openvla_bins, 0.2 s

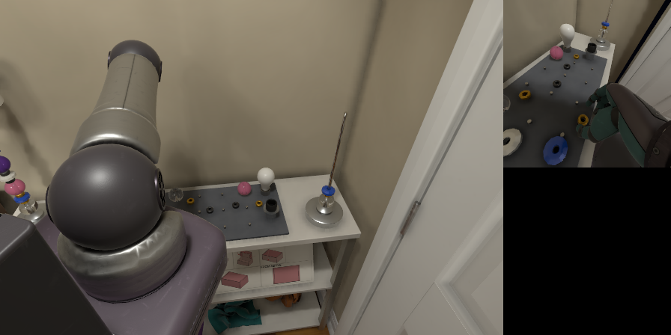R -196 195 896, -6 43 90, 99 -8 10, 26, tips 15 20 124, 15 77 126, 6 44 74, -10 41 66, -22 39 59. Base. Camera 765, 0 -77 -64

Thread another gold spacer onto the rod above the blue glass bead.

127 134 132 128 128 128 56 128 130 128 128 124 128 128 128 128 128 128 128 128 128 128 128 128 128
